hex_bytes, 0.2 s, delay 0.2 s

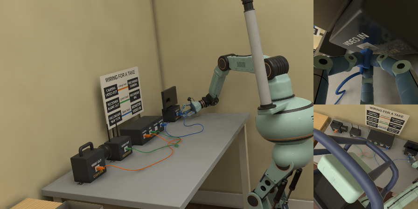R 104 543 2264, -93 24 -29, 21 97 15, 8, tips 0 -12 143, 6 10 147, -9 9 147. Base. Camera 587, -2 20 98, 99 12 0

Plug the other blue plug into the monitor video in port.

81D800826800800800FFF800800800800800800800800800800800800
